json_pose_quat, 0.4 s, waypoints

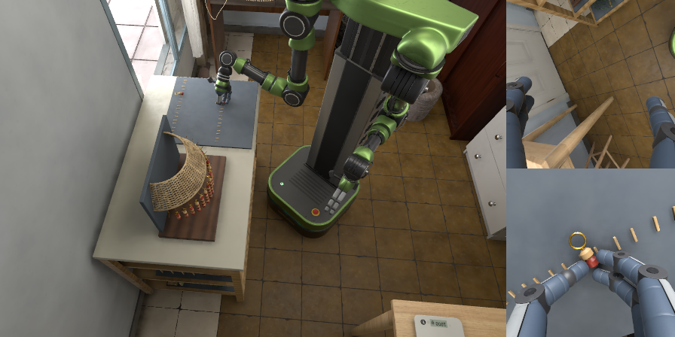R 255 -489 27, 0 0 -100, -96 -28 0, 5, tips 0 -11 144, 12 15 147, -12 9 145. L 299 252 22, 52 7 -85, -84 -11 -53, 126, tips 0 75 145, 12 -74 147, -12 -74 146. Base. Camera 974 427 1340, -36 -35 -86, -70 71 0
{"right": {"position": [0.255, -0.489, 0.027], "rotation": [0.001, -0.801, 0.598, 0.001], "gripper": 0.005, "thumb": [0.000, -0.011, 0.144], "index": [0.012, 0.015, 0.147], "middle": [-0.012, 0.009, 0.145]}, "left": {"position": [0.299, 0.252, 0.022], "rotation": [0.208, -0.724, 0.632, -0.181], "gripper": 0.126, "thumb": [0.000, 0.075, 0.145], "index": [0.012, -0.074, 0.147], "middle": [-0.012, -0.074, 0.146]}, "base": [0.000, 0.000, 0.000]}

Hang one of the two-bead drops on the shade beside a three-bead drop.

{"right": {"position": [0.263, -0.484, 0.023], "rotation": [0.001, -0.799, 0.602, 0.001], "gripper": 0.001, "thumb": [0.000, -0.010, 0.144], "index": [0.012, 0.011, 0.146], "middle": [-0.012, 0.008, 0.145]}, "left": {"position": [0.300, 0.252, 0.022], "rotation": [0.207, -0.724, 0.632, -0.181]}}
